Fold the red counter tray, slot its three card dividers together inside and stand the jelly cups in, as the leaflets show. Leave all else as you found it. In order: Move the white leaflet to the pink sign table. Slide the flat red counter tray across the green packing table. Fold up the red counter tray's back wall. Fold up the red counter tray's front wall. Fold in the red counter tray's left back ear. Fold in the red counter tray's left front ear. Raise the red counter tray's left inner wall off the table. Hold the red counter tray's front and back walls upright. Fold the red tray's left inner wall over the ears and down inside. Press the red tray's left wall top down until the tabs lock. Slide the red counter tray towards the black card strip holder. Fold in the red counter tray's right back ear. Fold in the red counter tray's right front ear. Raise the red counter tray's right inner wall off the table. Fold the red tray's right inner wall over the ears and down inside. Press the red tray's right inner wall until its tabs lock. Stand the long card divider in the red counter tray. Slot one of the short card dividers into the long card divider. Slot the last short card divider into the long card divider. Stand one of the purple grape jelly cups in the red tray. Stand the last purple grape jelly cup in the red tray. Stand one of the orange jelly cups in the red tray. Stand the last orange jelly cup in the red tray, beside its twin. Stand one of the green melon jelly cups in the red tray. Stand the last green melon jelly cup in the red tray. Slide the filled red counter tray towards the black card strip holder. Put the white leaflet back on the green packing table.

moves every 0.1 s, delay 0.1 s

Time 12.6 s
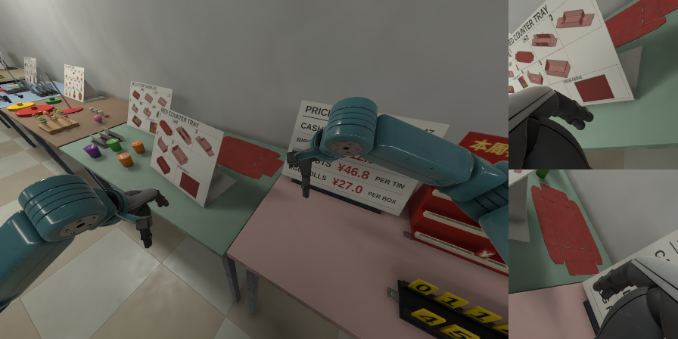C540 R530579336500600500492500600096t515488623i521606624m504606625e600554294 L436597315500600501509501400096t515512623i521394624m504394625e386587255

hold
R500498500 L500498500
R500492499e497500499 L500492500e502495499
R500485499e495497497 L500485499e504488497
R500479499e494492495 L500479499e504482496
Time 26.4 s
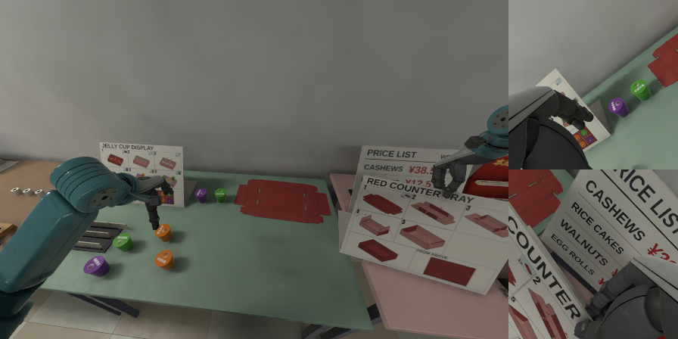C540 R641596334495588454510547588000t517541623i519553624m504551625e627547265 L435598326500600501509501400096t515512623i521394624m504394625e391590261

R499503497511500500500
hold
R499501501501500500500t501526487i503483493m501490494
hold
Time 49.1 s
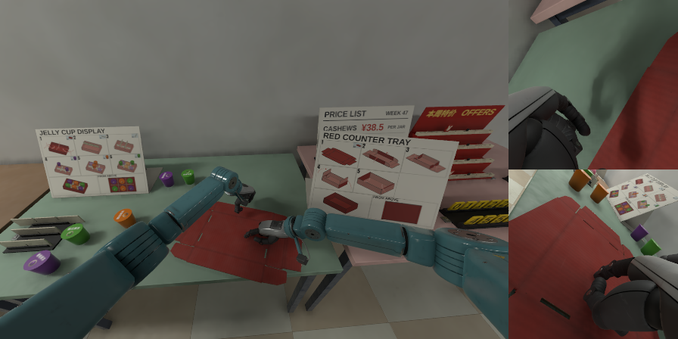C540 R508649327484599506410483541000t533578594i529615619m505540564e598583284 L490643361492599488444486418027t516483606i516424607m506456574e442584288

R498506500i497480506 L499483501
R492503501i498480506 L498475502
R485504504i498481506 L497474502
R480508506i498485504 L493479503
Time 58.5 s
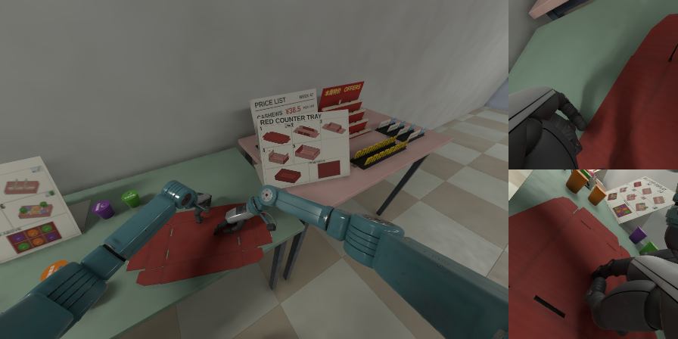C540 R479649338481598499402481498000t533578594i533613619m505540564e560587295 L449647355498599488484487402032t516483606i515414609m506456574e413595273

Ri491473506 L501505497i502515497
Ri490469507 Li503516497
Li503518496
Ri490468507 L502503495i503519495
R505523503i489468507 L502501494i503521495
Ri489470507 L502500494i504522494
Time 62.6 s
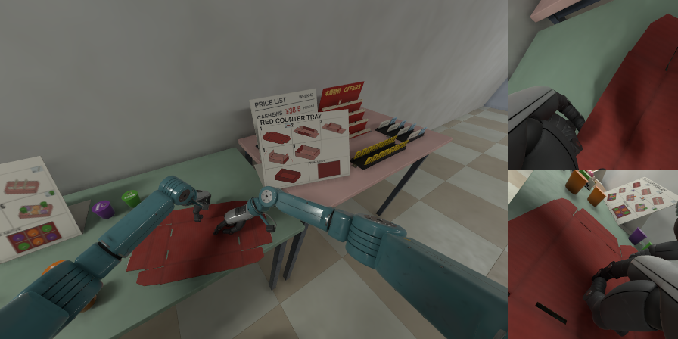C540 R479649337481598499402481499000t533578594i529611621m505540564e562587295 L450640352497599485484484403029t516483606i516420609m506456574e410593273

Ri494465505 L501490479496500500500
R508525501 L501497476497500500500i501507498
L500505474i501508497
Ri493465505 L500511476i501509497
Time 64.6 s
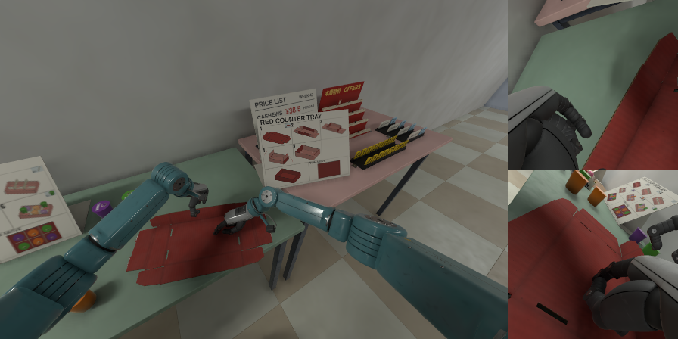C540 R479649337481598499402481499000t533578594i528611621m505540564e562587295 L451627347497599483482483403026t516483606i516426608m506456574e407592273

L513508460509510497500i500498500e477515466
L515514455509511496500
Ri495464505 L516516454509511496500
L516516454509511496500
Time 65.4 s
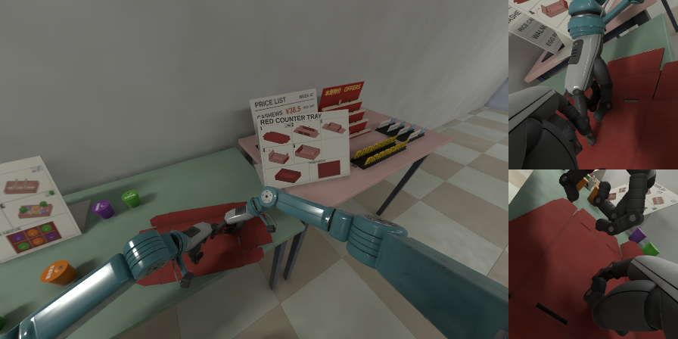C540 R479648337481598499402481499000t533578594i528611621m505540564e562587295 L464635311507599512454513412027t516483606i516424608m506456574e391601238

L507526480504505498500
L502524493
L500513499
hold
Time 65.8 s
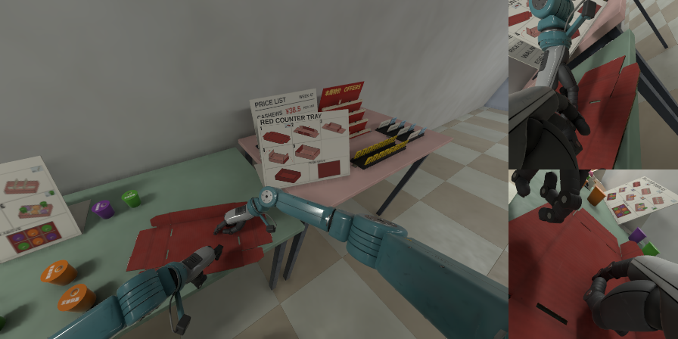C540 R479648337481598499402481499000t533578594i528611621m505540564e562587295 L466644303510598517449519416027t516483606i516424608m506456574e391602231

Ri495464505
hold
hold
R508525500
L500501502
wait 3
L499506503
L499511504
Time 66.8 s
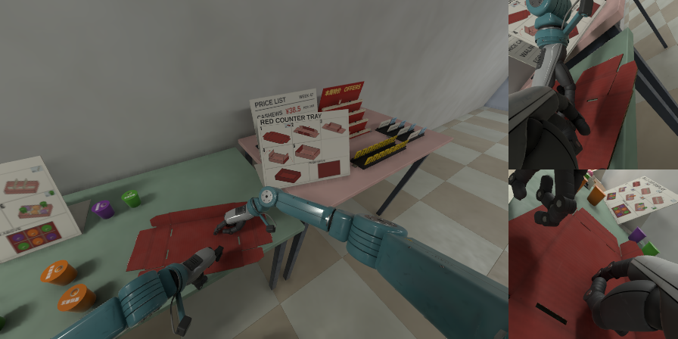C540 R479648337481598499402481499000t533578594i529610621m505540564e562587295 L466644303510598516449519416027t516483606i516424608m506456574e391602231

L499512505
L499509506
R509525498 L499505508
R509525496 L498503511
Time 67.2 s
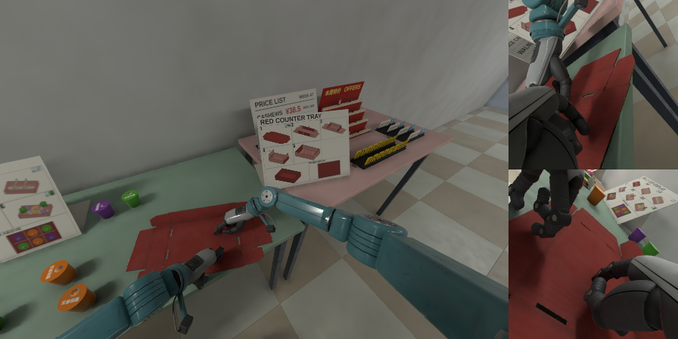C540 R479648337481598499402481499000t533578594i529610621m505540564e563587295 L466647304510598516449519416027t516483606i516424608m506456574e392602232

R509525495 L497503513
R509525494 L496503513
R509525495 L497504512
Lt496497499
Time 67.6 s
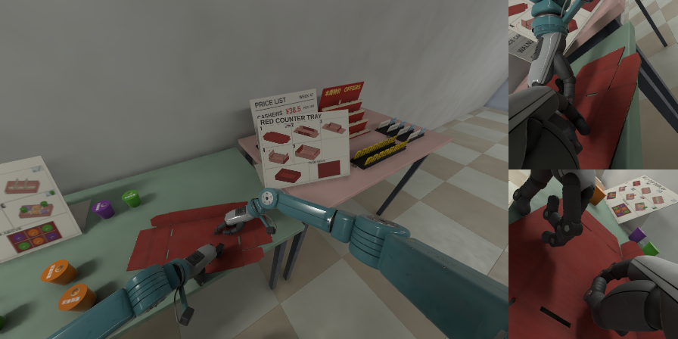C540 R479648336482598500402482500000t533578594i524611621m505540564e564588295 L466647307510598515449518416031t520486607i516424608m506456574e392602235

Ri500464505 Lt495495499
Ri501464505 Lt494495498
Lt493494498
R509525497 L498504509t492493498
L498502508t492493498
R509525496 L498500508t491493497
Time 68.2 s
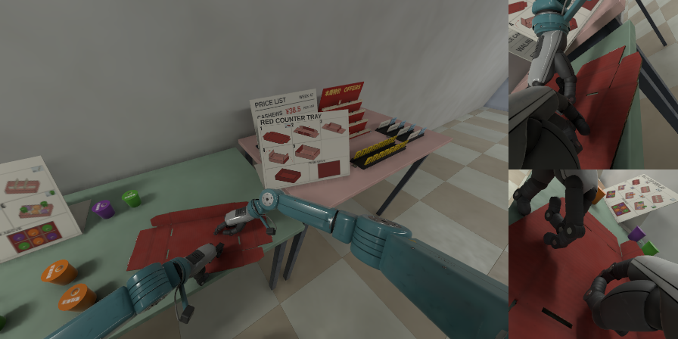C540 R480648336482598501402482501000t533578594i525611621m505540564e565588295 L466647307510598515449518416030t519485607i516424608m506456574e392602235

L498497509t491492497
Ri501463505 L497494510
L497492511t491492496
Ri502463505 L497491511
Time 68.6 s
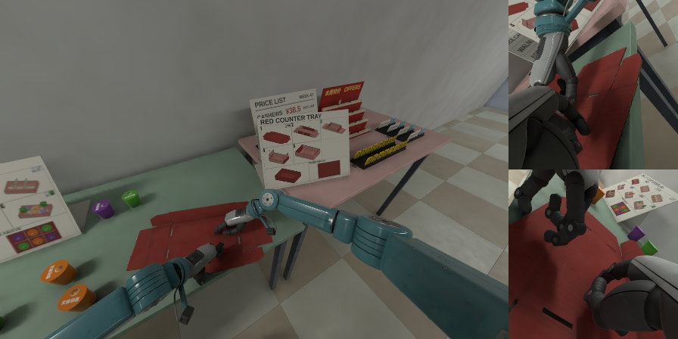C540 R480648336482598501402482501000t533578594i525611621m505540564e565588295 L466646307510598515449518416029t518484608i516424608m506456574e392602234

L497491511t490492495
L497491512t490492494
Ri502463505 L497490513t490492494
R508525495 L497492509t491492494
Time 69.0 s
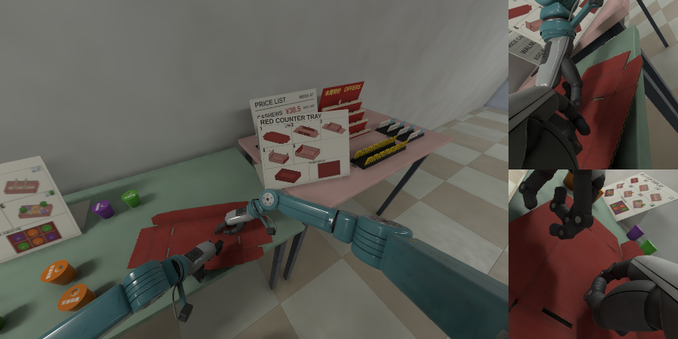C540 R480648336482598501402482502000t533578594i525611621m505540564e565587295 L466643307510598515449518416028t517483608i516424608m506456574e391602235

R507525498i503463505 L499497502
R506525500 L500505496
R506525500i502463505 L503514488t502503501
R507525498 L502513489t507507503e499500491
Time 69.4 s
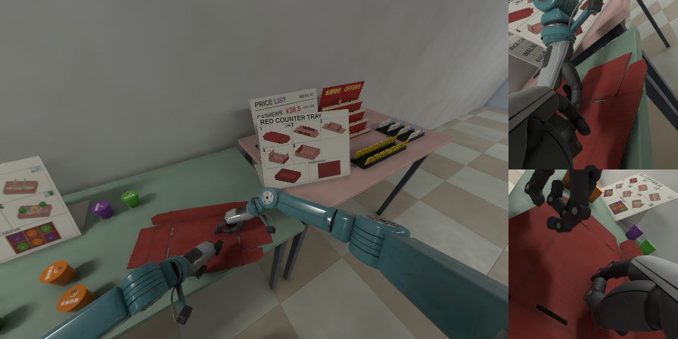C540 R479648338481598500402481502000t533578594i531610621m505540564e563587295 L466644305510598516449519416021t509476603i516424608m506456574e391602232

L501508495t507507503
hold
hold
hold
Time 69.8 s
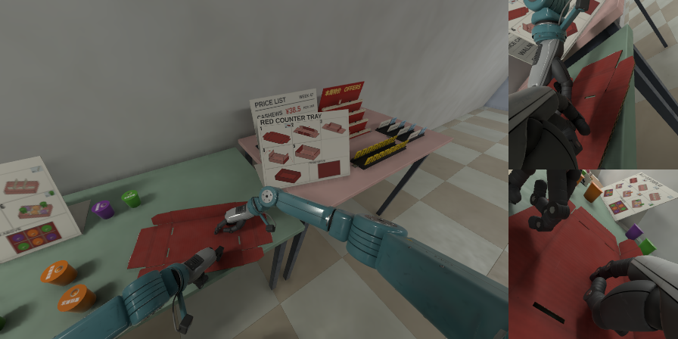C540 R479649338481598500402481502000t533578594i532610621m505540564e562587295 L466646303510598516449519416027t516482606i516424608m506456574e391602232

hold
Ri496464505
L499500500
hold
Ri495464505
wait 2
Ri495465505 L499505504500501500500
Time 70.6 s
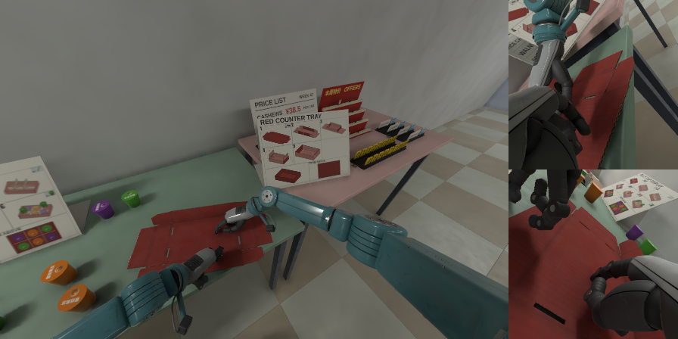C540 R479649338481598500402481501000t533578594i531610621m505540564e562587295 L466646303510598516449519416027t516482606i516424608m506456574e391602232

L499509508
Ri495465505 L498507512500501500500
L498502514
L498496511
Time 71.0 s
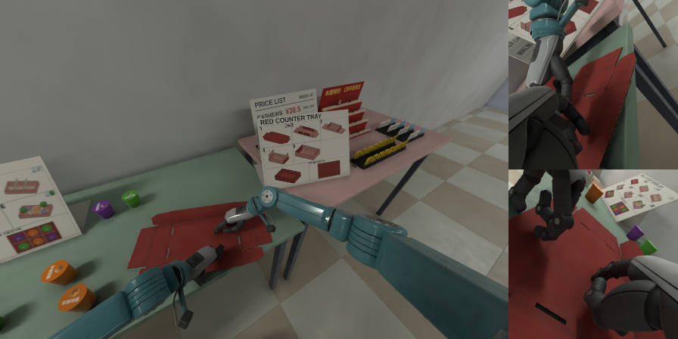C540 R479649338481598500402481501000t533578594i530610621m505540564e562587295 L466647307510598516448519417027t517483606i516424608m506456574e391602234

L498489508t499500500
R507525496i496465505 L498483510
L496481514
L492481519499495500500t496498499
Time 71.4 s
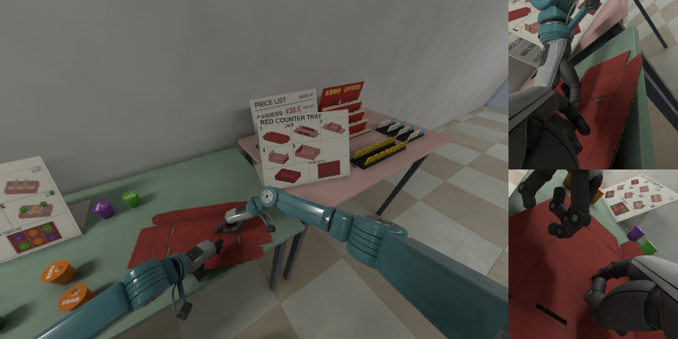C540 R479649338481598500402481501000t533578594i529610621m505540564e563587295 L466642309510598516448519417030t519486608i516424608m506456574e390600237

R507525496 L488483524497489502500t495496498
L485488529496485503500t493495497
R508526496 L482495533496484503500
L479504533498483502500t492495497
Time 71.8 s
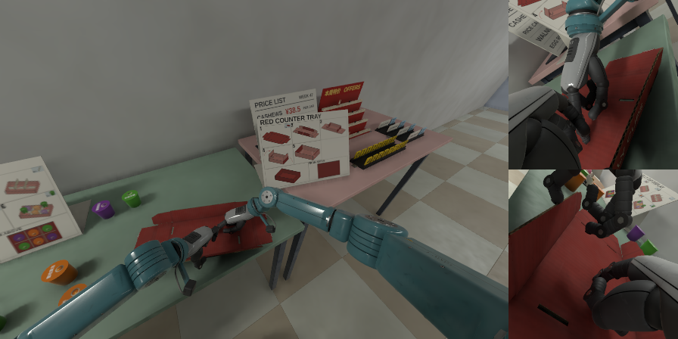C540 R479649338481598500402481501000t533578594i528611621m505540564e562587296 L461637318505599512464513407028t519483607i516424608m506456574e394602244

Ri498464505 L481509529499484501500t492497498
R507525496 L484510523500486500500
L487512519501489500500
L492512513500493501500
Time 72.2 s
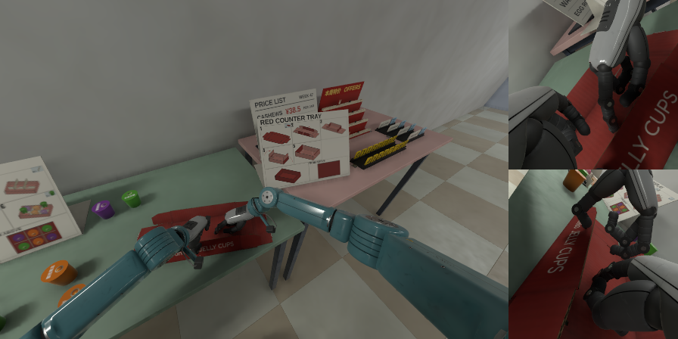C540 R479649337481598500402481501000t533578594i528610621m505540564e563587295 L455640327503599512484512402025t513481606i516424608m506456574e399605245

L495510510500497501500
L495509508t499500500
L496507506500501500500t499500500
R507526498i499464505 L499501499500504500500t499500500
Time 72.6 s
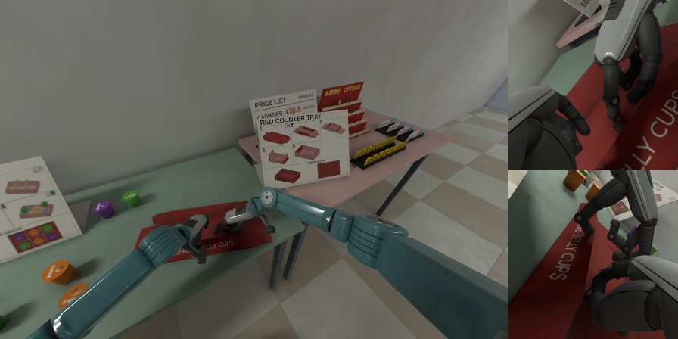C540 R479649338481598500402481501000t533578594i527610621m505540564e563587296 L455641328502599512486512402026t514482606i516424608m506456574e400605247

R507526499 L503494492501507500500t499500500
R507525499 L510491483501513500500
L515490476500517500500t501501500e482490496
L516494474501518499500
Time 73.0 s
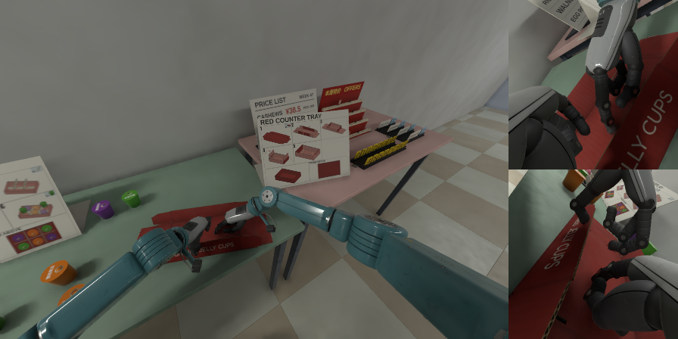C540 R479648338481598500402481501000t533578594i530610621m505540564e562587295 L459637321503599512470512405027t514482606i516424608m506456574e395602245

L514495477503516498500t502501500
L509483485502511498500
L500470497500504499500
L487471509497498500500t501500500
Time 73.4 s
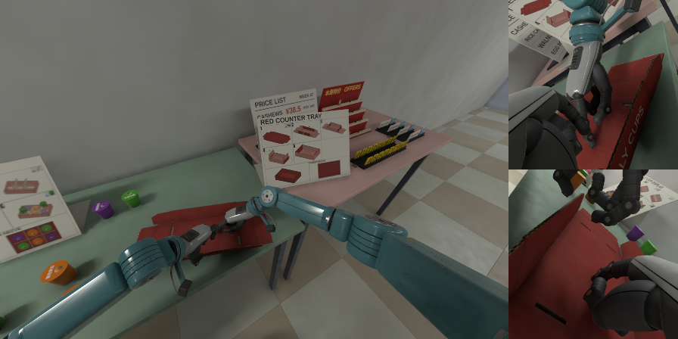C540 R479648338481598500402481501000t533578594i530610621m505540564e562587295 L462629314507599514456516412027t515483606i516424608m506456574e390598244

L474481516495495501500
L463492521493493502500
L456499525491492502500
L453501528491491502500
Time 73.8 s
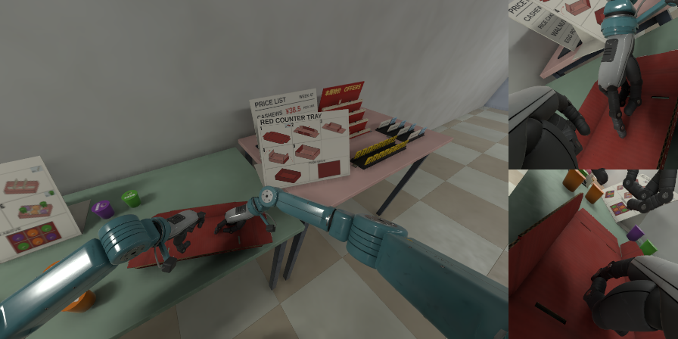C540 R479648338481598500402481501000t533578594i530610621m505540564e562587295 L448624322504600505464506407027t516483606i516424608m506456574e385592248

L453501528491491503500
L453501527491491503500
Ri496464505 L454501528492491502500
L453502528492491502500
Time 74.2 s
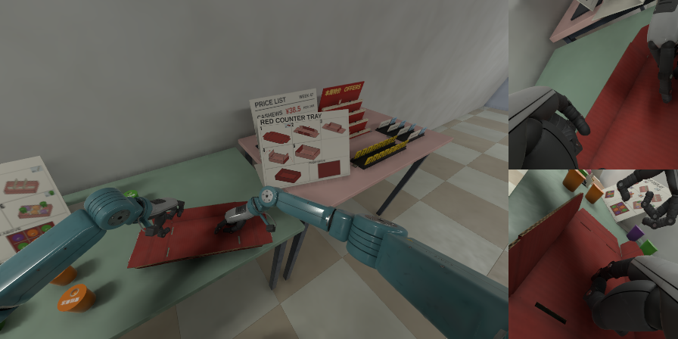C540 R479648338481598500402481500000t533578594i530610621m505540564e562587295 L429624332500600493476493403027t516482606i516424608m506456574e383586253

L453502527492491503500
L453501527491491503500
Ri495465505 L457501526492492502500
L473501517495495502500
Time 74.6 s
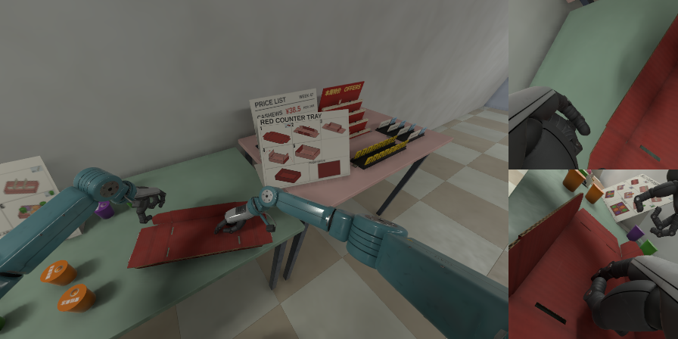C540 R479648338481598500402481500000t533578594i530610621m505540564e562587295 L410624343499598481489481403027t516482606i516424608m506456574e385582261

L490502507
hold
hold
hold
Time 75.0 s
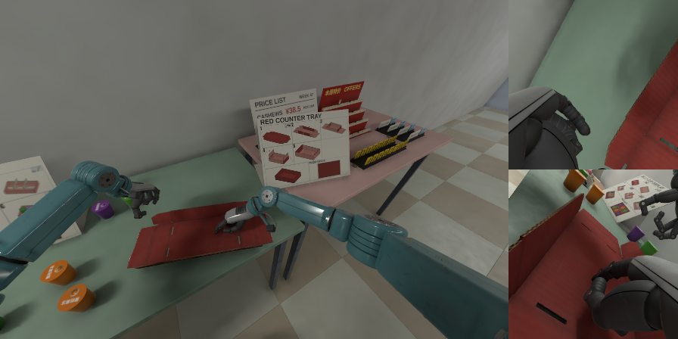C540 R479648338481598500402481500000t533578594i529610621m505540564e562587295 L407624344498598479491479403027t516482606i516424608m506456574e385581263

hold
L499502502
L499503502
hold
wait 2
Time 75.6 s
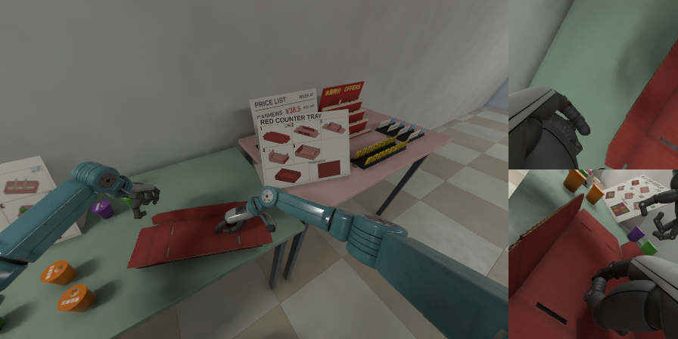C540 R479648338481598500402481500000t533578594i529610621m505540564e562587295 L407625344498598479491479403027t516482606i516424608m506456574e385581262

L499519503t499506505i499495505
L499534502t499510512i499489514
L501535492500501500500t501512515i499492514
L503523481501501500500t499507511
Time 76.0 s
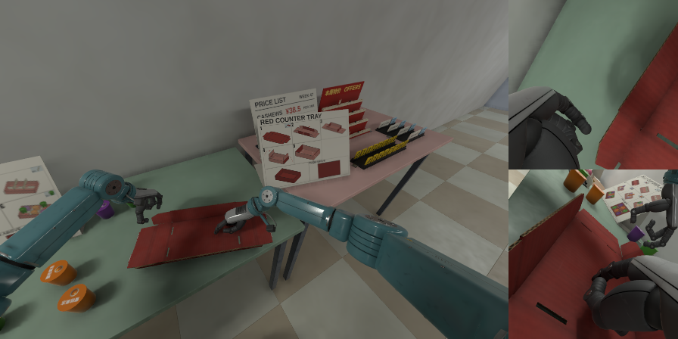C540 R479648338481598499402481500000t533578594i529610621m505540564e562587295 L407635343498598479490479403042t516492618i515413621m506456574e386585260

L504510475504502499500t499503505i500498503
L505500476506504499500
L510497479506505499500i500498501
L516497482505505499500t500501500
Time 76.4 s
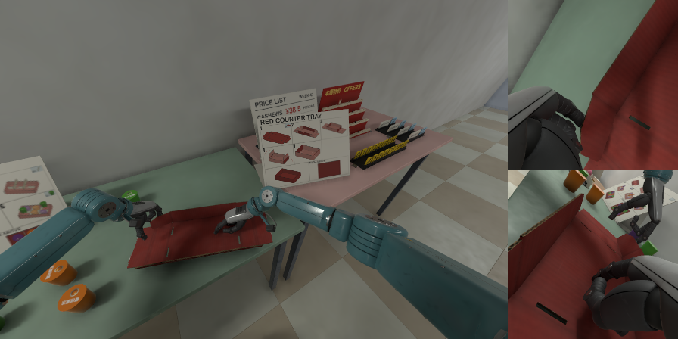C540 R479648338481598500402481500000t533578594i529610621m505540564e563587295 L410636333497599487485487402047t515495623i514410624m506456574e380585249

L520499488506505498500i501501501
L522501493506505498500
L524504500506505498500e502504496
L524506506506505498500i501502500
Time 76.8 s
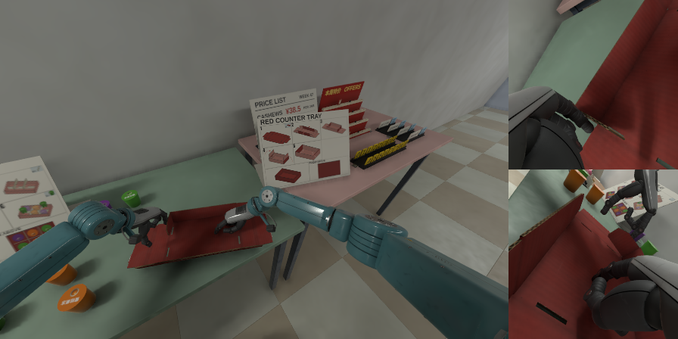C540 R479648338481598500402481500000t533578594i529610621m505540564e562587295 L419636329499600496478496402047t515496623i515411624m506456574e379586244

L521508512506504499500i501501500
L516510515505504499500
Ri497464505 L510508513
L504501508i500499500
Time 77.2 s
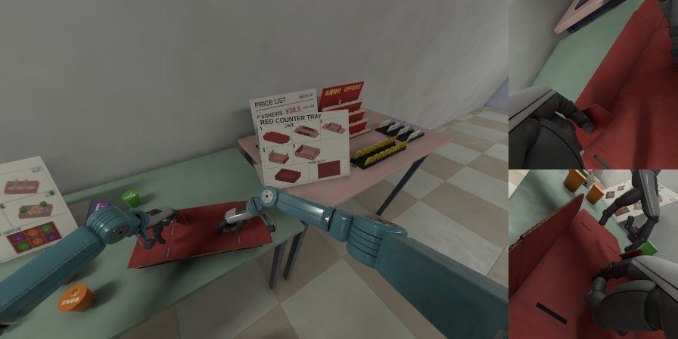C540 R479649338481598500402481500000t533578594i529610621m505540564e562587295 L426638334501600503473503404046t515496623i516412624m506456574e383590246

L500482503
L499465498501501500500
L497469484503506499500i500498499
L496483468505511497500
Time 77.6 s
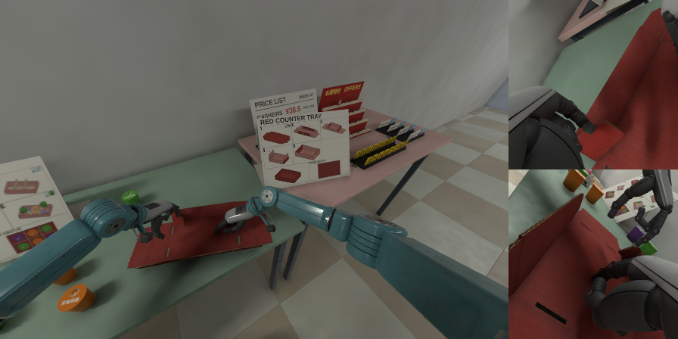C540 R479649338481598499402481500000t533578594i529610621m505540564e562587295 L426628332501600506470506405047t515496623i516411624m506456574e379586245

L494495457506515496500i499500500
L494499454507516496500
L494500453507517496500
L495503456506516496500
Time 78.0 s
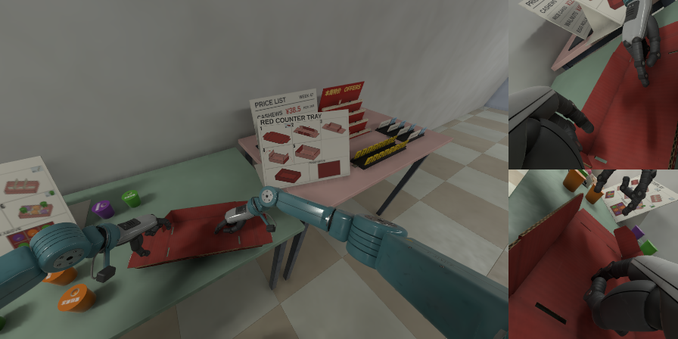C540 R479649338481598500402481500000t533578594i529610621m505540564e562587295 L424626313508599515450517415047t515496623i515411624m506456574e367569228

Ri496464505 L496517472503510497500
L497532492501504499500
L497532511
L496523523499501501500
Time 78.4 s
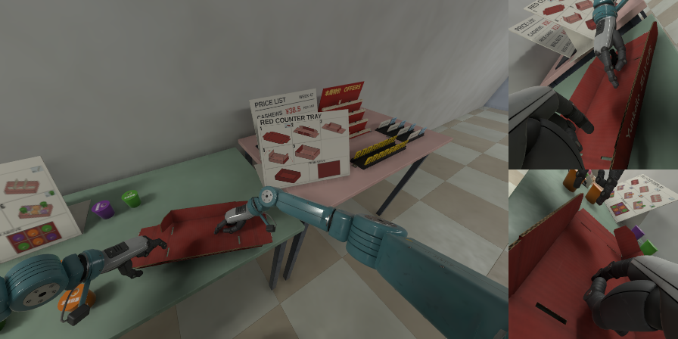C540 R479649338481598500402481500000t533578594i529610621m505540564e562587295 L423635307512598517443521421047t515496623i515411624m506456574e366567225

Ri495465505 L497509528497502502500
L500500527495504503500
L506496526494506504500t497499500
L512497525494506504500
